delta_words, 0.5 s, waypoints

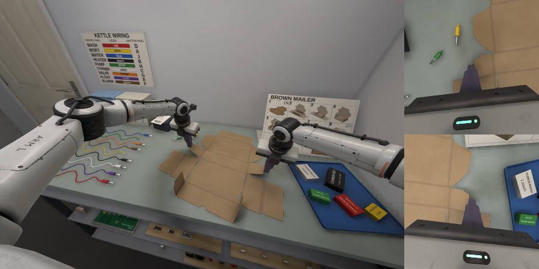R 286 488 401, 12 97 23, 90 -1 -43, 0. L -66 488 567, 10 97 24, 91 0 -42, 0. Base. Head 20 37. Camera 532, 0 60 80, 100 0 0

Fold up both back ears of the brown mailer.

R right 8 down 29 near 4 tipaway 3 ccw 2 tipleft 6 L left 8 down 29 away 5 tipnear 3 cw 2 tipright 6 open 1 B500500500
